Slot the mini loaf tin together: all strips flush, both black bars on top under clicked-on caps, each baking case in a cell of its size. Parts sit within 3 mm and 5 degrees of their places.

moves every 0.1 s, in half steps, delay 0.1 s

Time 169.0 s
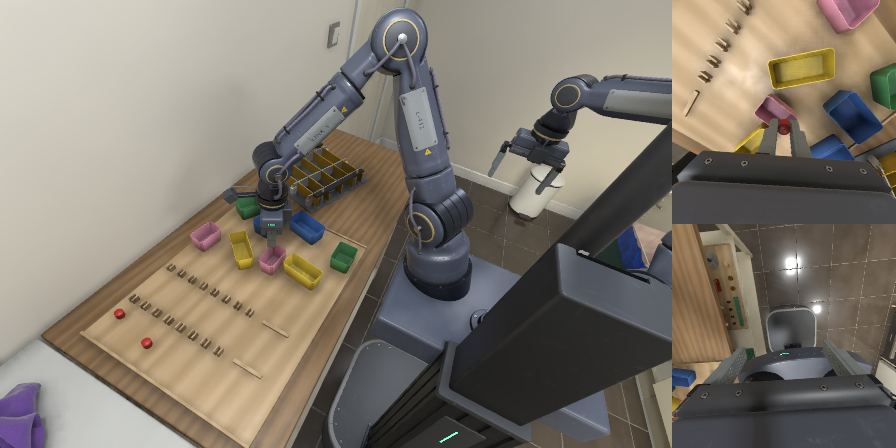C544 R636605412500600500590500457110e681524352 L488650385500600500486500599016e537536404

L564498596502504499500
L564498598502504499500e540480492
L561500595500504500500
L561500595500506500500
L564500596
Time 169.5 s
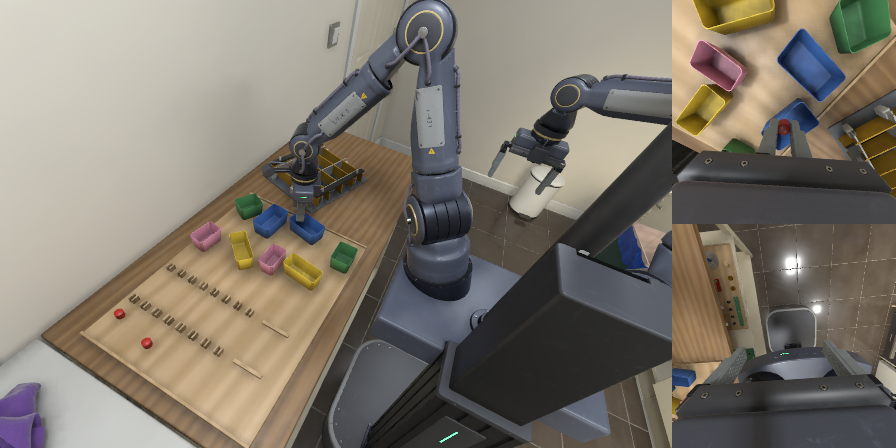C544 R636605412500600500590500457110e681524352 L505651413500600499491501600016e550529402

L564498596502504499500
L561498595502504499500
L563498594502504499500
L564500596502504499500
L563500594502504499500
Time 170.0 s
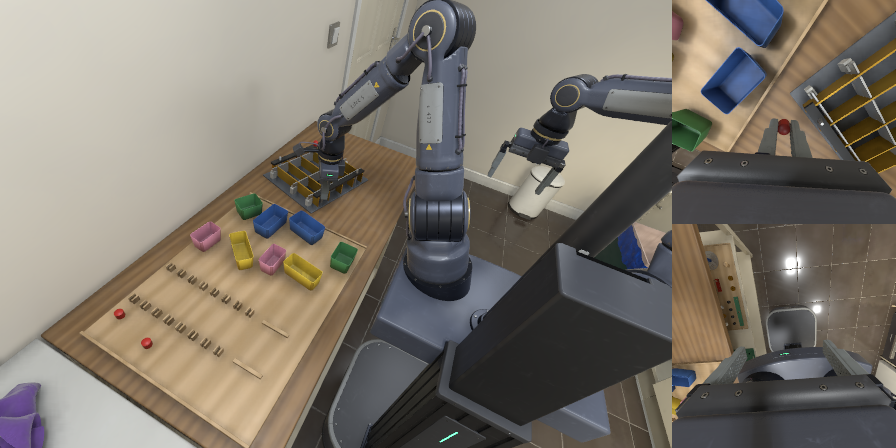C544 R636605412500600500590500457110e681524352 L520651436500600500494500600016e556529407

L562500596500504500500
L561498595500504500500
L561498595502504499500
L560498593502504499500
L560500593502504499500
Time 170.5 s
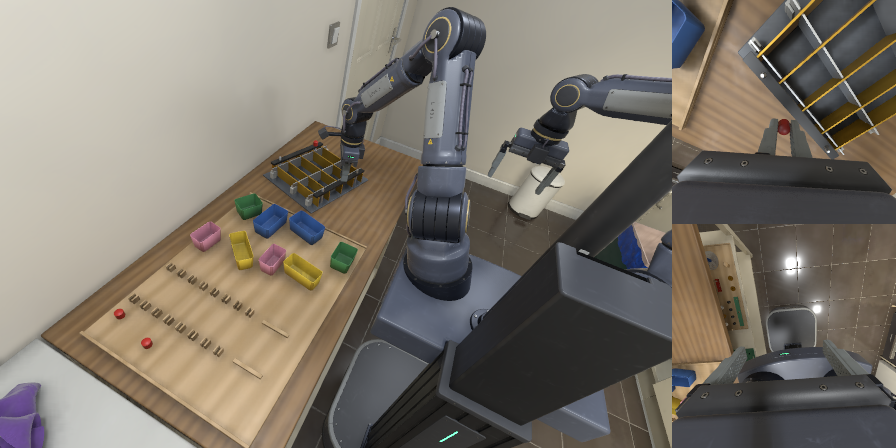C544 R636605412500600500590500457110e681524352 L535651462500600500498500600016e567534419

L558500587502504499500
L548498572502504499500
L533498548
L518498525500502500500
L507498508
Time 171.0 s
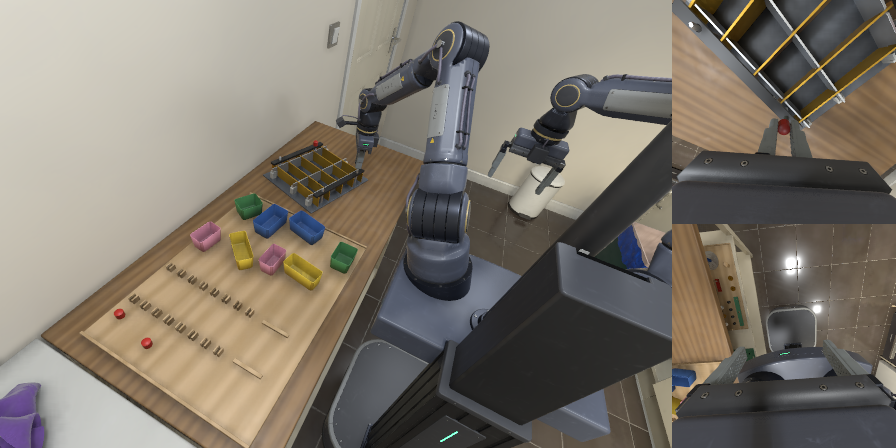C544 R636605412500600500590500457110e681524352 L547652481500600500501500600016e576541429

hold
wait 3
L499498496
L498498494
hold
hold
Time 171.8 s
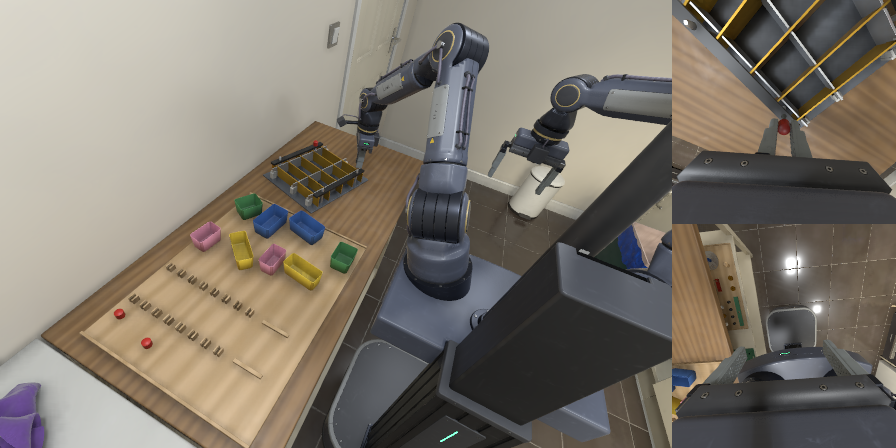C544 R636605412500600500590500457110e681524352 L548652482500600500501500600016e576541430

hold
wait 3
L501506497
L501514497
L501518497
L502514499
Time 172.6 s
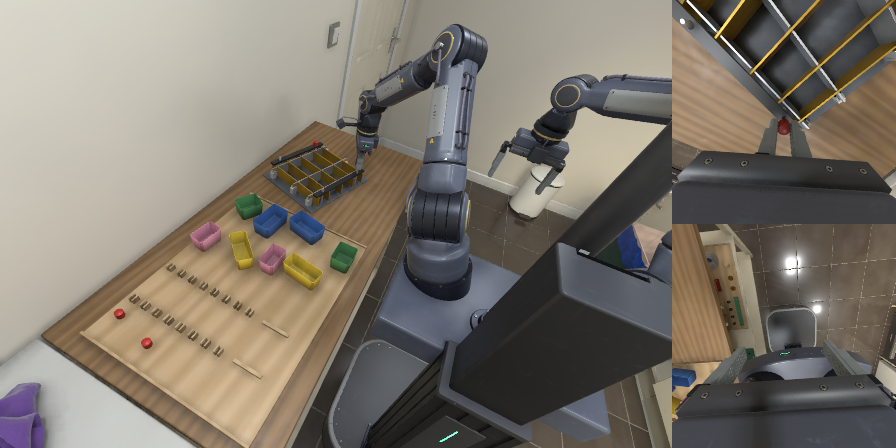C544 R636605412500600500590500457110e681524352 L547654481500600500501500600016e576542431

L501512497
L501512497
L501512497
L501512497
hold
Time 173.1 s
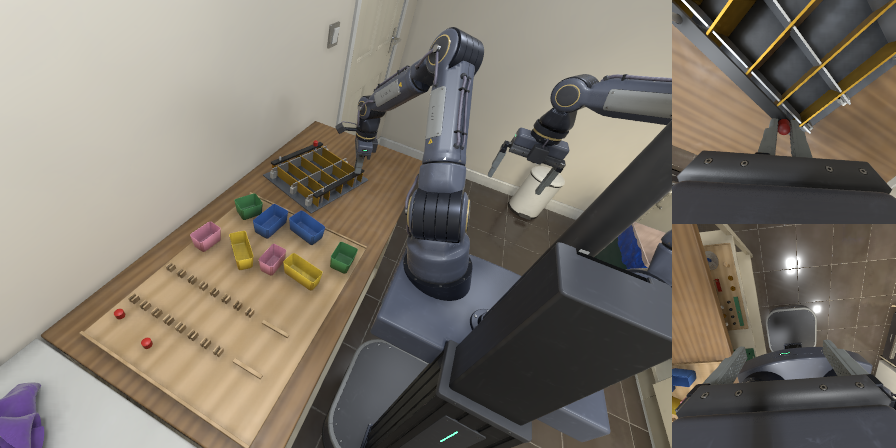C544 R636605412500600500590500457110e681524352 L548658482500600500501500600016e576544433

hold
hold
L501500497500500500510
L501500497500500500509
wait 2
L501488497
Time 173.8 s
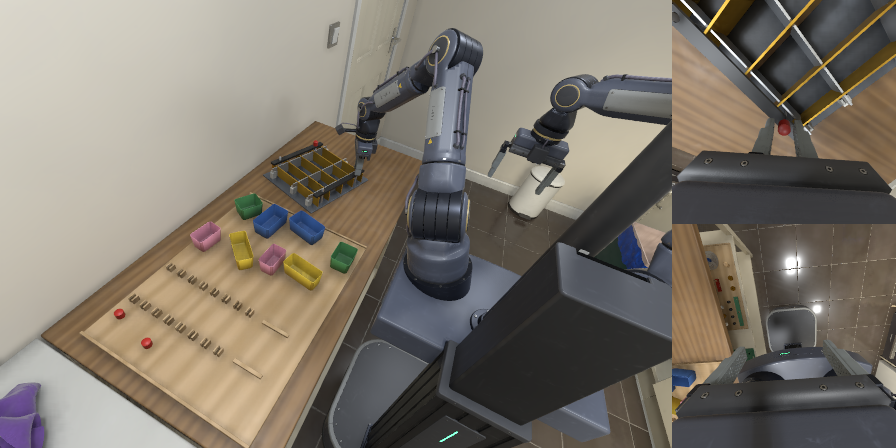C544 R636605412500600500590500457110e681524352 L548658482500600500501500600025e576545433

L501470497
L501466497501500502474e510486486
Le510494492
L501494497500500500500
hold
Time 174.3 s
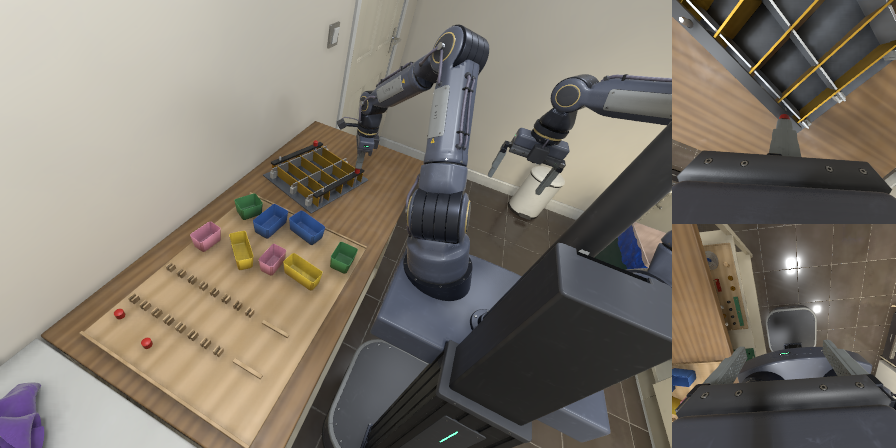C544 R636605412500600500590500457110e681524352 L548654481499600500501500600000e577542431

L499502498
L501510497
L501514497
L501516497
L501522497
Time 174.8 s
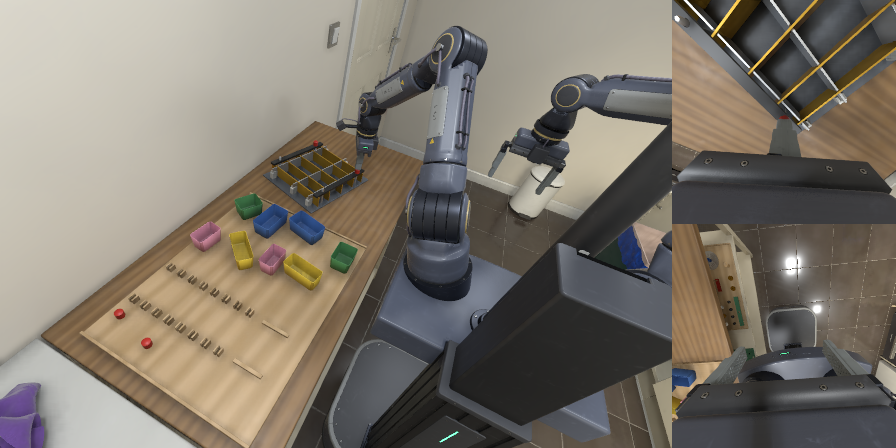C544 R636605412500600500590500457110e681524352 L547655482500600500501500600000e577543432

L501528497
L501530497
L501532497
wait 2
L501512497
L501496497500500500525
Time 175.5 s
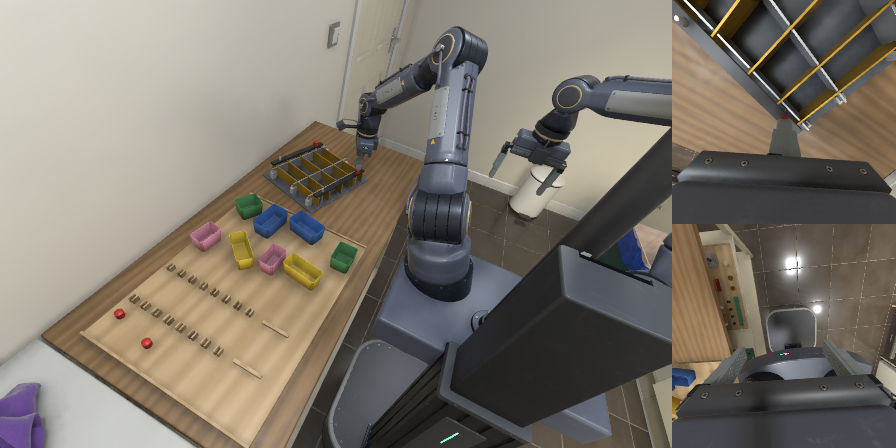C544 R636605411500600500590500457110e681524352 L547655482500600501501499600000e577544432

L501494497500500500500
hold
L500494496
hold
hold
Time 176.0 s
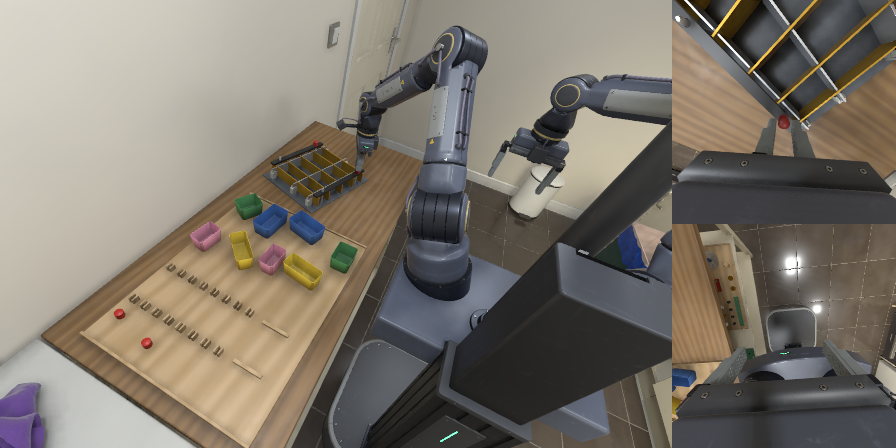C544 R636605412500600500590500457110e681524352 L548654482500600500501500600025e577543431

L501500497
L501514497
L501524497
L501518497
L501506497
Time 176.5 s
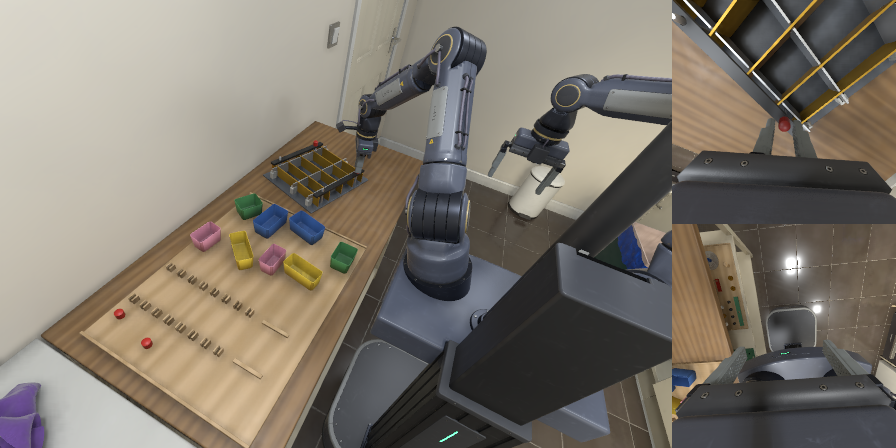C544 R636605412500600500590500457110e681524352 L548657482500600500501500600025e577544432

hold
L501498497500500500492
hold
hold
hold
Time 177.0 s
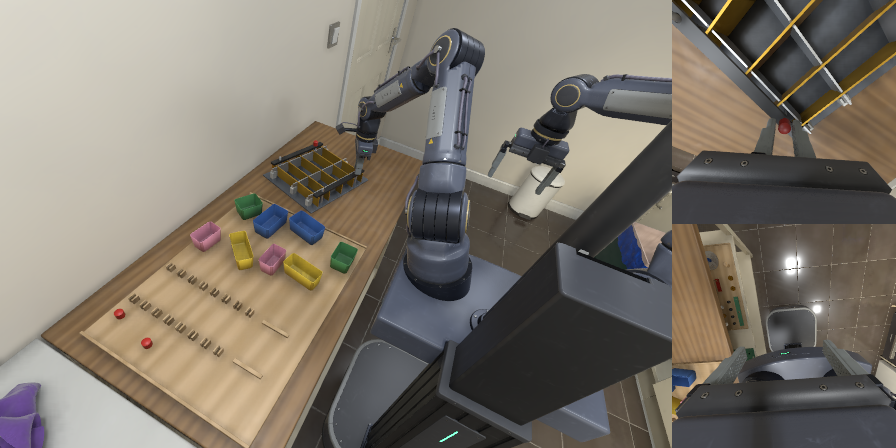C544 R636605412500600500590500457110e681524352 L548658482500600500501500600018e577545433

hold
L500490496
L500480496
L500460496
L500446496
L501456497
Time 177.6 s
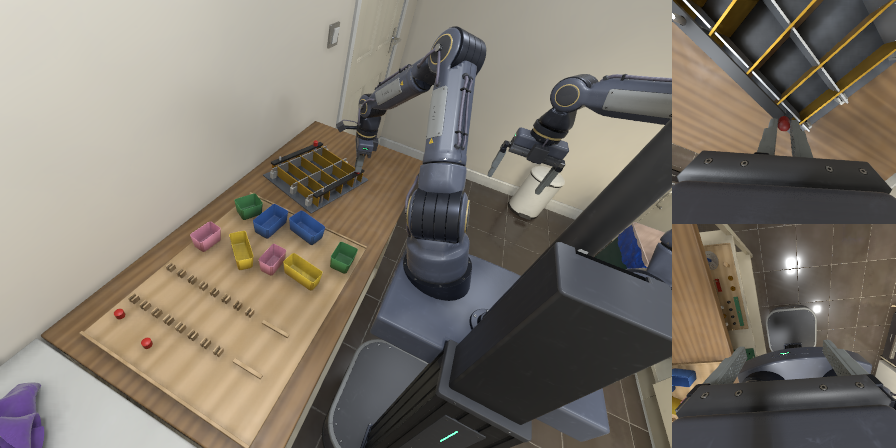C544 R636605412500600500590500457110e681524352 L548655482500600500501500600017e577543431

hold
hold
hold
hold
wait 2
L493498486500500500517
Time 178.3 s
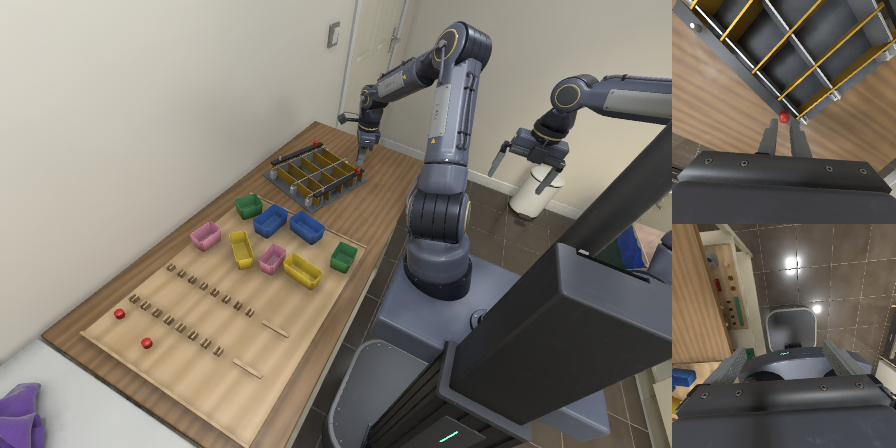C544 R636605412500600500590500457110e681524352 L548649482500600500501500600017e577541428

L480498469
L461498446
L447498428
L437498412
L431500406
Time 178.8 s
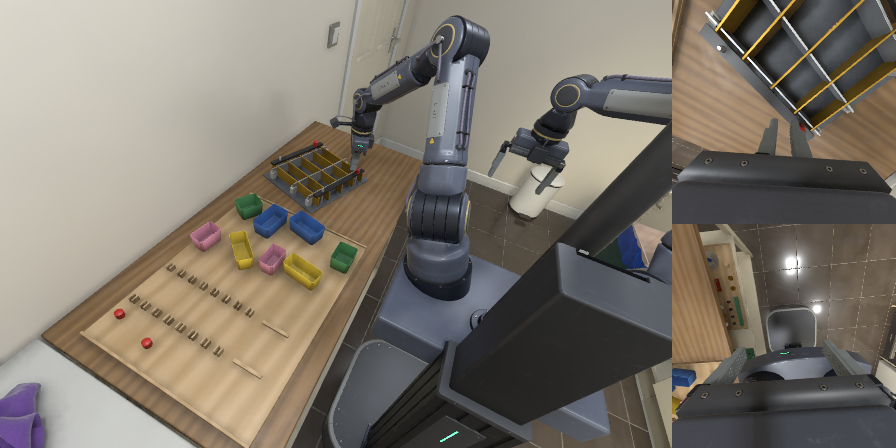C544 R636605412500600500590500457110e681524352 L540649472500600500501500600020e572537424

L431500406
L431498408500502500500
L433498408
L432500404
L432500404
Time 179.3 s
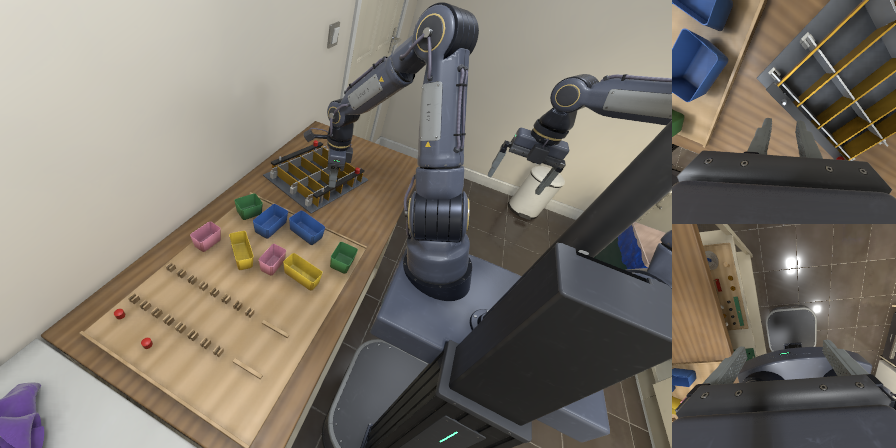C544 R636605412500600500590500457110e681524352 L522650448500600500502500600034e559531413

L431498406
L431498408
L430500404
L433500406
L431498408500502500500
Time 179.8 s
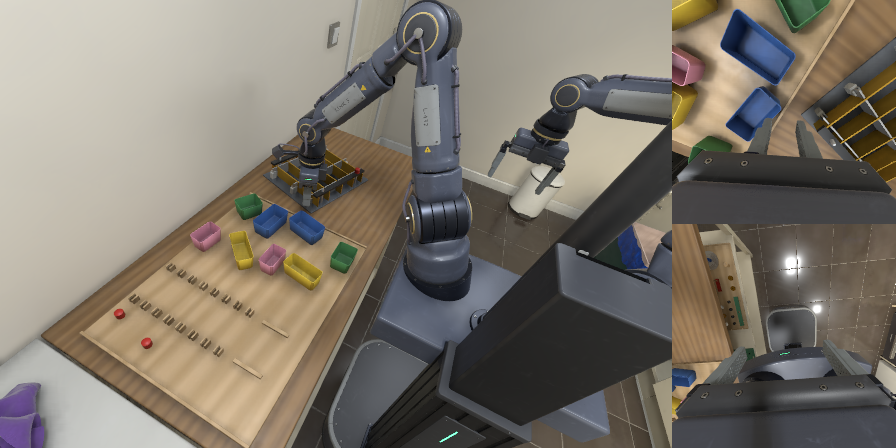C544 R636605412500600500590500457110e681524352 L504650423500600500502500600034e550531405

L430498404
L431500406
L433500406
L431500406
L431500408
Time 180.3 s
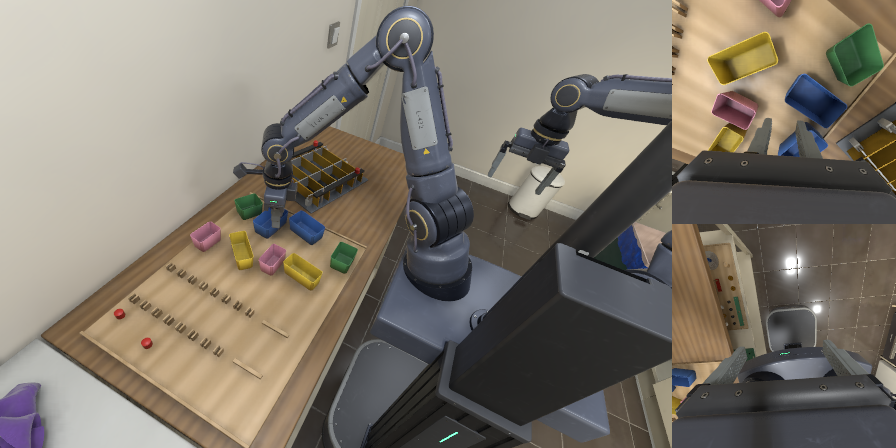C544 R636605412500600500590500457110e681524352 L484650397501600500503500600034e537537406

L431500406499502503500
L430498404
L433498406
L433500408500500500500
L431500406
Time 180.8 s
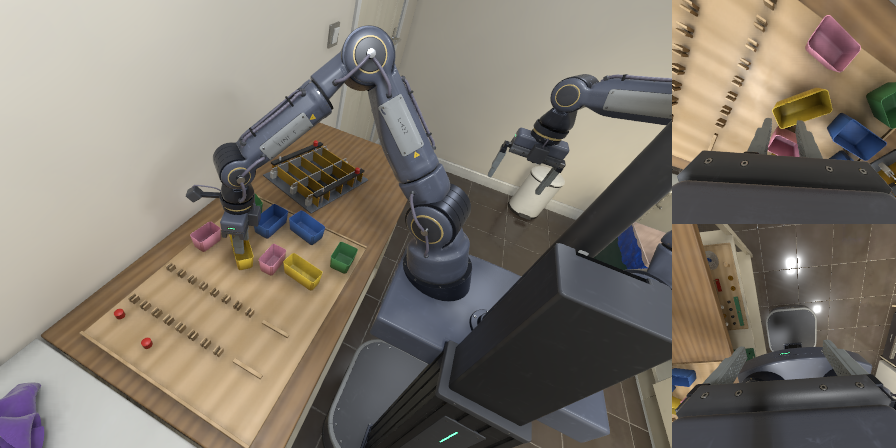C544 R636605412500600500590500457110e681524352 L468650375500600500504500600034e524546404

L431500406
L433500406e435560458
L433500406
L431500408
L431500408501502502500
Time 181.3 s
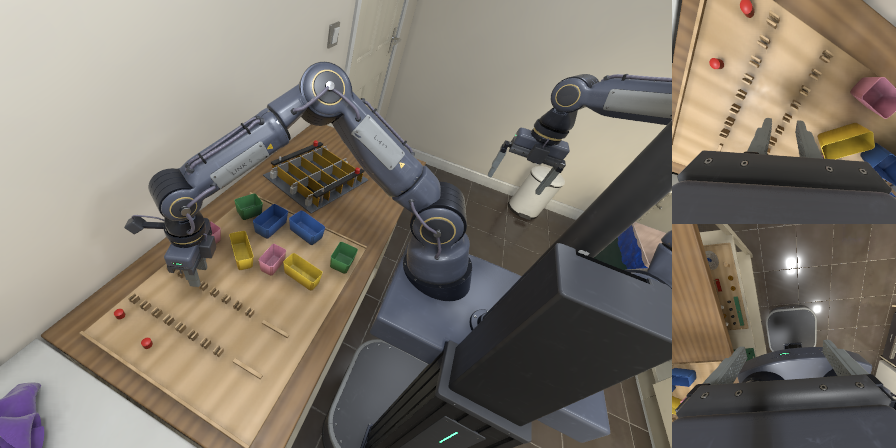C544 R636605412500600500590500457110e681524352 L449651350501600500504500600034e506561394

L431498408
L435498411
L439498418
L455500438
L471498462
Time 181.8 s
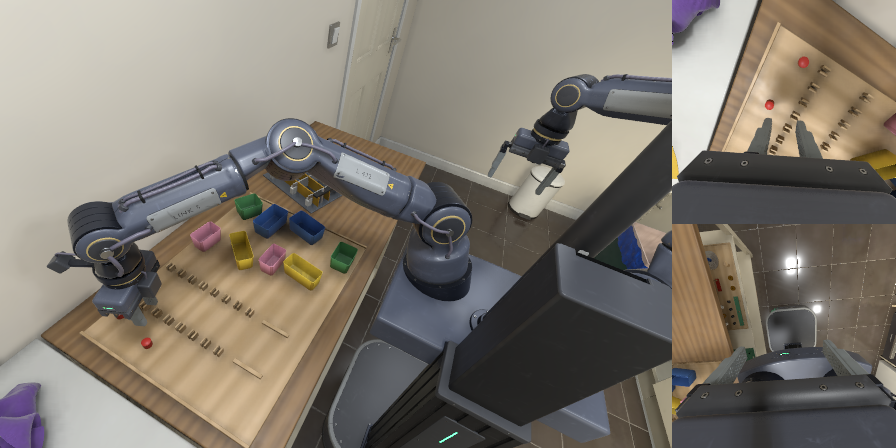C544 R636605412500600500590500457110e681524352 L432651327501600500505500600034e495579370

L485498484
hold
hold
hold
hold
